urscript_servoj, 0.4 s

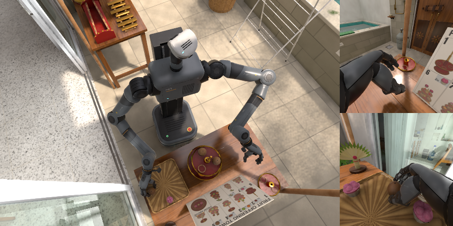R joints 3 47 -33 99 -19 -53 126, 600 -338 37, 56 19 -80, 53 -83 17, 43, tips 17 17 124, 26 77 125, 6 76 125, -13 40 67. L joints 48 79 -73 119 21 -72 154, 613 309 163, 53 -21 -82, -36 -93 0, 57, tips 17 -10 124, 27 -83 125, 6 -83 125, -13 -40 66. Torso joints 625. Base. Camera 616 -182 1335, -36 8 -93, 29 96 -3
servoj([0.0454, 0.8217, -0.5721, 1.7261, -0.3267, -0.9198, 2.1994]) # right
rq_move(140) # right
set_thumb([0.017, 0.017, 0.124]) # right
set_index([0.026, 0.077, 0.125]) # right
set_middle([0.006, 0.076, 0.125]) # right
set_ring([-0.013, 0.040, 0.067]) # right
servoj([0.8353, 1.3834, -1.2795, 2.0820, 0.3604, -1.2499, 2.6895]) # left
rq_move(104) # left
set_thumb([0.017, -0.010, 0.124]) # left
set_index([0.027, -0.083, 0.125]) # left
set_middle([0.006, -0.083, 0.125]) # left
set_ring([-0.013, -0.040, 0.066]) # left
set_torso([0.625])
set_base([0.000, 0.000, 0.0000])

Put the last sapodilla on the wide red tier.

servoj([0.0473, 0.8226, -0.5707, 1.7316, -0.3213, -0.9252, 2.1943]) # right
rq_move(188) # right
set_thumb([0.017, 0.024, 0.123]) # right
set_index([0.026, 0.073, 0.124]) # right
set_middle([0.006, 0.072, 0.124]) # right
set_ring([-0.013, 0.040, 0.065]) # right
set_thumb([0.017, -0.011, 0.124]) # left
set_middle([0.006, -0.082, 0.125]) # left
set_ring([-0.013, -0.040, 0.067]) # left
set_base([0.000, 0.000, 0.0002])
